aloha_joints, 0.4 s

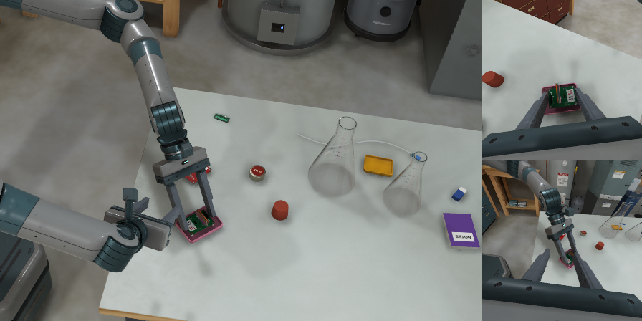R joints 108 20 -148 63 -158 -57 70, 759 -80 192, 0 83 -56, 100 0 0, 60. L joints 74 24 -87 77 65 -47 23, 810 37 33, 47 -38 -80, -59 -81 4, 69. Torso joints 646. Camera 1098 -900 1369, -14 65 -75, 95 30 9
[1.289, 0.421, -1.521, 1.341, 1.130, -0.819, 0.404, 0.54, 1.888, 0.355, -2.580, 1.099, -2.754, -1.003, 1.224, 0.47, 0.646]

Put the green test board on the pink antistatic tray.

[1.281, 0.419, -1.522, 1.337, 1.123, -0.811, 0.404, 0.46, 1.888, 0.355, -2.580, 1.100, -2.754, -1.003, 1.224, 0.47, 0.646]
